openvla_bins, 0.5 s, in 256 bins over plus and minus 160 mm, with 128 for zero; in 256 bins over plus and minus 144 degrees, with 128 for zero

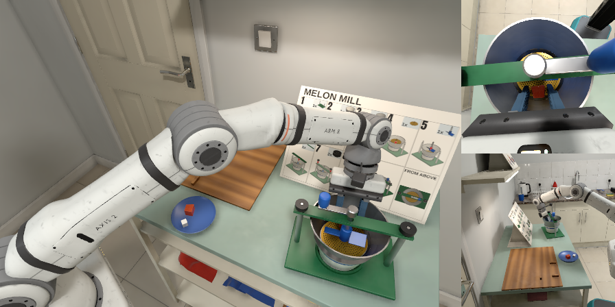R 284 159 673, -5 93 36, -93 -17 31, 36. Base. Camera 693, -8 -74 -66

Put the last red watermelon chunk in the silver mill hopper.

123 76 109 128 128 128 83 128 128 128
